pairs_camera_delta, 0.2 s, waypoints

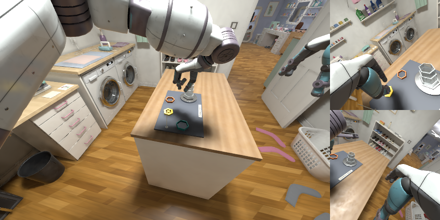R 450 -101 367, 0 75 66, 16 -65 74, 119, tips 21 -14 152, 30 130 154, 6 130 155. L 93 -117 577, -6 70 71, 86 40 -32, 4, tips 22 -41 153, 24 -76 155, 9 -54 92. Camera 472, 0 -75 -66

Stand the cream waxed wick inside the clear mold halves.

R: position x=+0 y=+0 z=+0 rotation rx=-0.1 ry=+0.1 rz=-0.1 | L: position x=-36 y=+35 z=-40 rotation rx=-0.7 ry=+6.5 rz=+6.3 thumb thumb_x=+0 thumb_y=-1 thumb_z=+0 index index_x=+0 index_y=+0 index_z=+0 middle middle_x=+0 middle_y=+0 middle_z=+0
